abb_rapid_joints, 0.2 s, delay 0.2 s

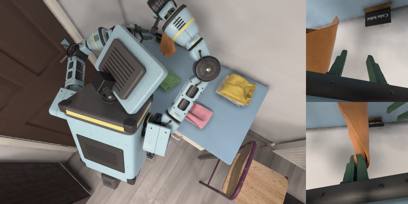R joints 158 26 -82 80 87 -100 60, 594 -149 1215, 58 -4 -82, 10 99 2, 3. L joints 126 29 -75 99 63 -56 24, 642 3 1058, 65 -56 -52, 72 67 19, 44. Torso joints 321. Base. Camera -52 -324 1746, 34 21 -92, 30 -95 -10
T_ROB_R: MoveAbsJ [157.5,25.8,-82.0,80.3,86.9,-99.6,59.7], vmax, fine, tool0;
T_ROB_R: g_MoveTo 3.2;
T_ROB_L: MoveAbsJ [125.6,28.9,-74.5,98.9,63.4,-55.7,23.7], vmax, fine, tool0;
T_ROB_L: g_MoveTo 44.4;
Set_torso [321.1];
Set_base [0.0,0.0,0.0];

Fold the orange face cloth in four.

T_ROB_R: MoveAbsJ [158.2,24.9,-83.3,79.1,84.6,-101.3,73.7], vmax, fine, tool0;
T_ROB_R: g_MoveTo 4.5;
T_ROB_L: MoveAbsJ [117.5,30.6,-73.4,104.5,51.5,-48.4,32.5], vmax, fine, tool0;
